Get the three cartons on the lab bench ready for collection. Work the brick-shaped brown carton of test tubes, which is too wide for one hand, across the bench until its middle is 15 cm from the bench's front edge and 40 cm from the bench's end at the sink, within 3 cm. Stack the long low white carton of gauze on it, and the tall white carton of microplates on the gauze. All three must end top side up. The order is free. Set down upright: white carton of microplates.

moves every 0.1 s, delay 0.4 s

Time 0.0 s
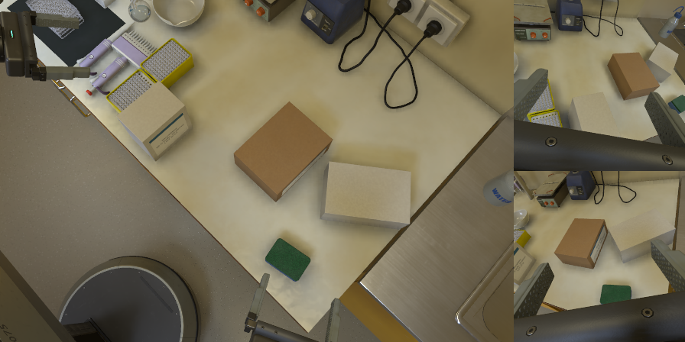C573 R516679255526543586595505469110e512678144 L414673364585545526533492406110e305664371

hold
R500508502499501500500
R499521505497502501500
R499535509496504501500
R499544512495506502500e509513518
R499550513494506502500e508508517
R499552513493506502500e508505521
R498552512493507502500e510512526
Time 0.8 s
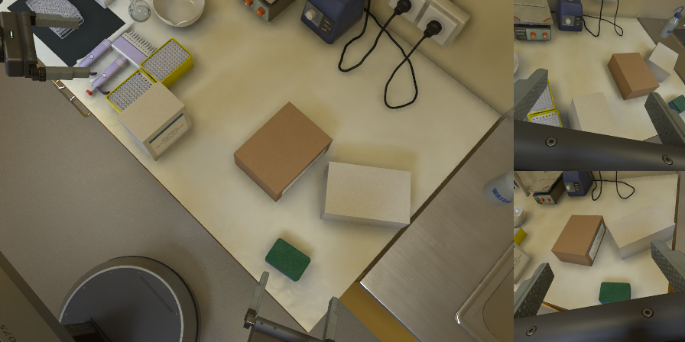C573 R516686257528546584594505466110e513681148 L414673364585545526533492406110e305664371

R498552512493507502500e510516529
R498553512493506501500e508519529
R499553513493506501500e507518529
R498551512494506502500e504519528
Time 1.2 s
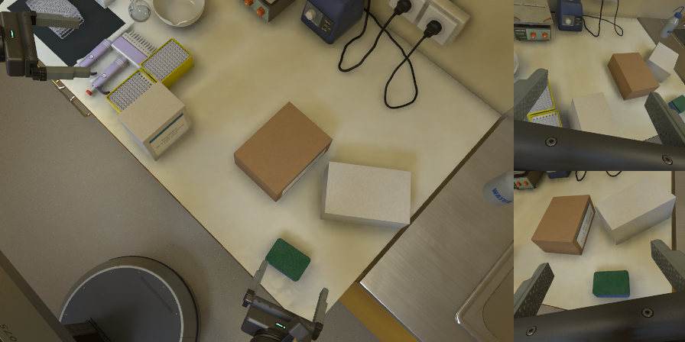C573 R515707262534554577590504457110e517685156 L414673364585545526533492406110e305664371

R498549512494507502500e504522529
R498543510494506502500
R499535508495504501500
R499524505497503501500
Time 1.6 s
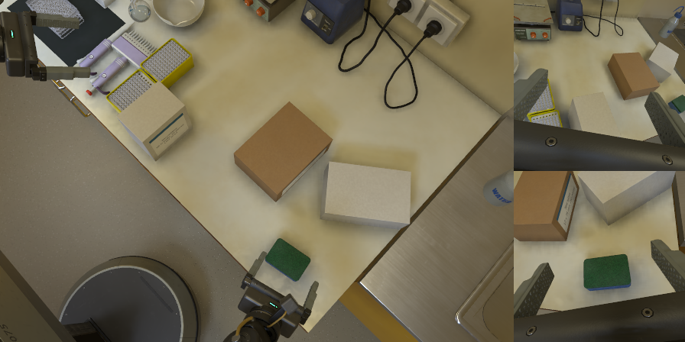C573 R515728268538562569586502450110e519692167 L414673364585545526533492406110e305664371

R499511502
hold
hold
hold
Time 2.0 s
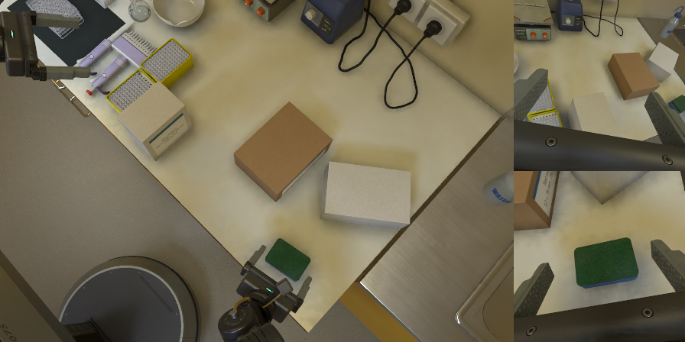C573 R514743271541567562583500444110e519701176 L414673364585545526533492406110e305664371

R501502501
R503514504
R505526507
R507532508
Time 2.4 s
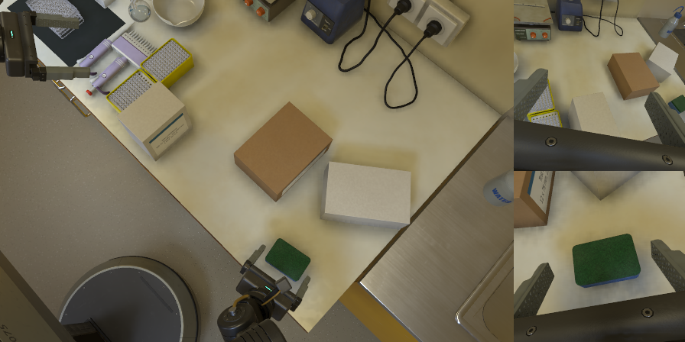C573 R514743271542567562583500444110e519701176 L414673364585545526533492406110e305664371

R507530508
R507526508
R506521508
R504511505
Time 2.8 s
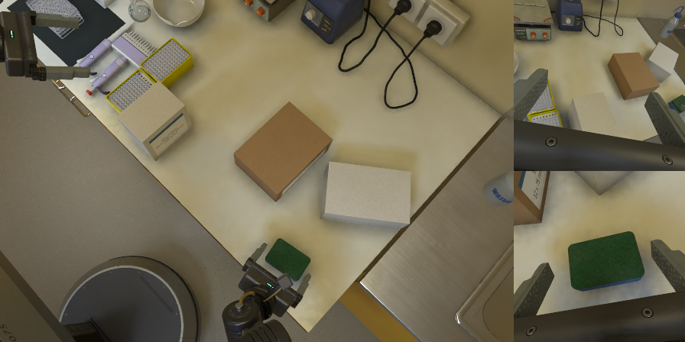C573 R515750273542567561583500444110e517705174 L414673364585545526533492406110e305664371

R501504502
R500500500
R500499500500500499466
R500499500
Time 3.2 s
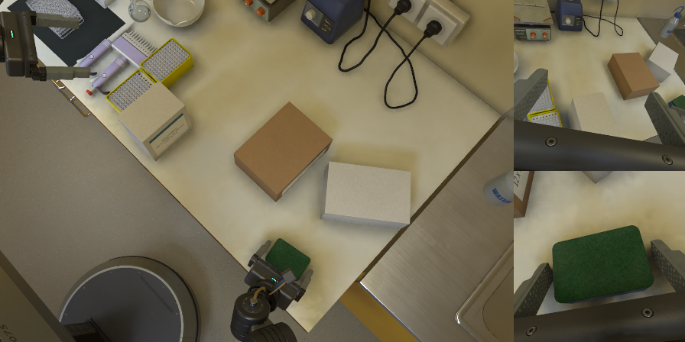C573 R518760277542567561583500444110e512715171 L414673364585545526533492406110e305664371

hold
hold
hold
hold
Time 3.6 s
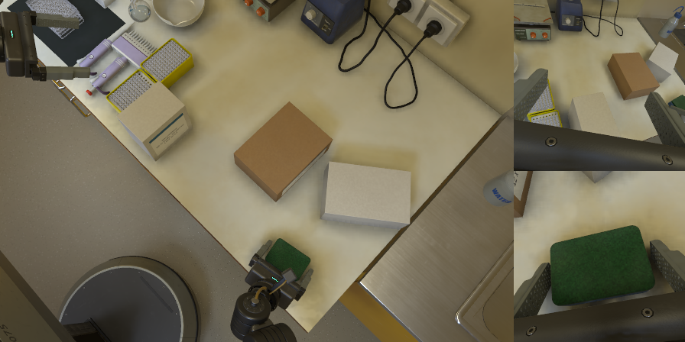C573 R518760277542567561583500444101e512715171 L414673364585545526533492406110e305664371

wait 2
R501487500500499501500
R506474499
R522474495500499500500
R538484491500498500500
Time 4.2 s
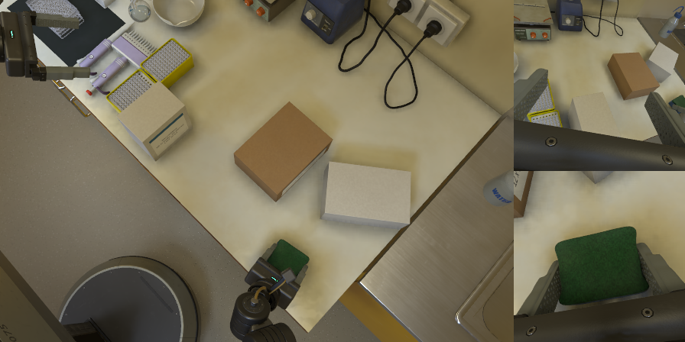C573 R518760277542567561583500444078e512715171 L414673364585545526533492406110e305664371

R548493489500497500500
R552496488500496500500
R552498487500496500500
R553497487500497500500
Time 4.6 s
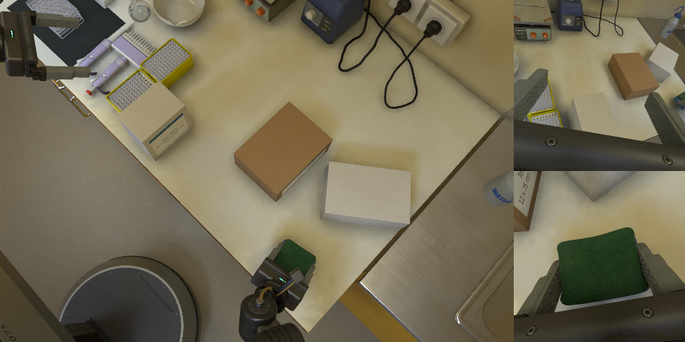C573 R526752275541567562584500445078e515708169 L414673365585545526533492406110e305664371

R551497488500497500500
R552497488500497500500
R552498488500497499500
R552499488500497499500
